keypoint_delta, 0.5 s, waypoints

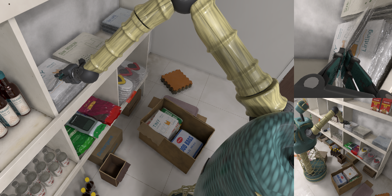R -373 686 709, -74 50 44, 46 86 -20, 3. Camera 1782, 6 76 65, 100 -8 0

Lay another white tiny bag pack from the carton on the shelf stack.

R512517495506512496503504497
